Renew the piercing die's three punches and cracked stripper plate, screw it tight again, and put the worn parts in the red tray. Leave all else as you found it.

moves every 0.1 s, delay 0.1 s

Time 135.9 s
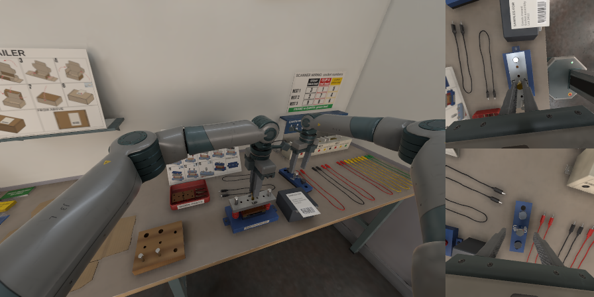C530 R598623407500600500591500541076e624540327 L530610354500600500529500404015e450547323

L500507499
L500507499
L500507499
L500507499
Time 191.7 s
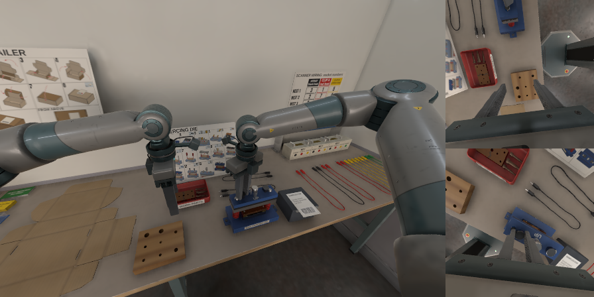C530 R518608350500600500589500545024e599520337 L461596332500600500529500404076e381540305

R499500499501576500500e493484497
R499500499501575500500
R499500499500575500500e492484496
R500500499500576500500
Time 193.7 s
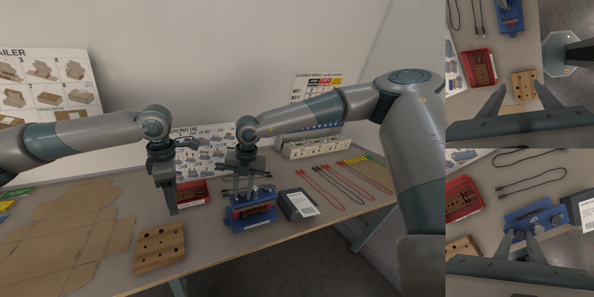C530 R518608350500600500600500495035e598517336 L461596332500600500529500404076e381539305

R500499499500425500500
R500499499500424500500
R500499499500424500500e503515505
R500499499500424500500
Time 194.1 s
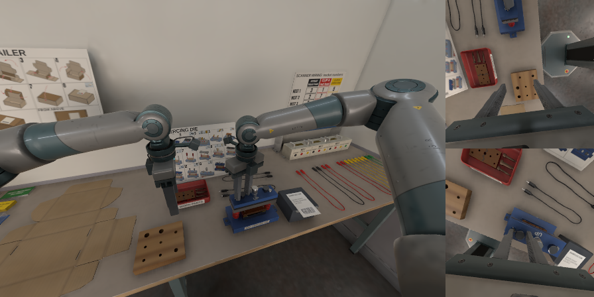C530 R518609350500600500570500571035e600521337 L461596332500600500529500404076e381540304

R500499499500425500500e502513504
R499499499500425500500
R500500499500425500500e501512503
R500499499500425500500
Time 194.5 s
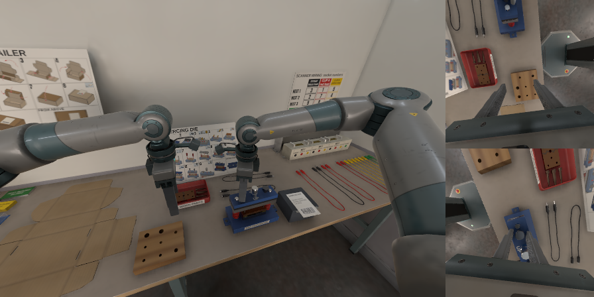C530 R518609350500600500495500600035e601525338 L461596332500600500529500404076e381540304

R500499499500424500500
R500499498500424500500e499513504
R499499498500424500500
R499500498500425499500e499510504
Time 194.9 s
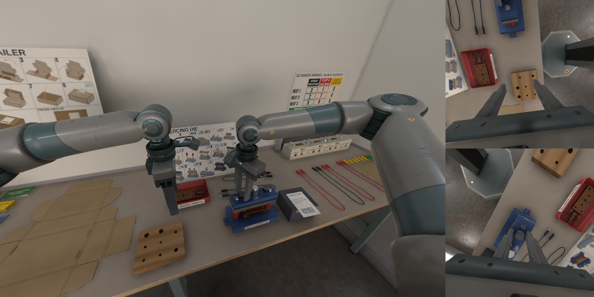C530 R518609350500600500422500563035e601529339 L461596332500600500529500404076e381540304

R500499499500425500500
R500499499500425500500e498510503
R500499499500425500500
R500499499500424500500e498510503
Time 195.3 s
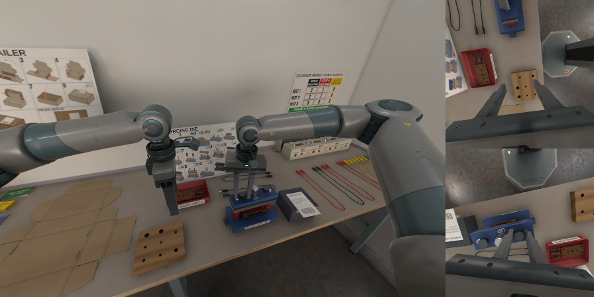C530 R518609350500600500401500485035e602532340 L461596332500600500529500404076e381540304

R500500499500424499500
R500499499500428500500e497509503
R500499499500448500500
R499499499500474500465
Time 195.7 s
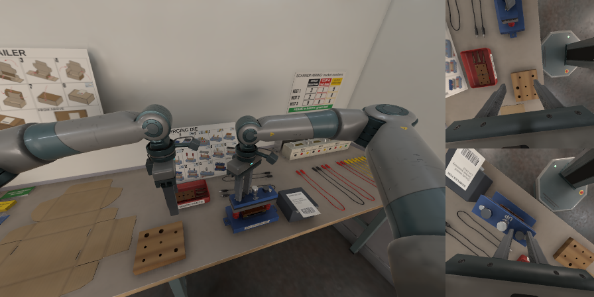C530 R518609350500600500440500420035e602535340 L461596332500600500529500404076e381540304

R499499499501511500500
R499499499501542500500e497495500
R499499499501562500500
R499499499500571500500e496491499
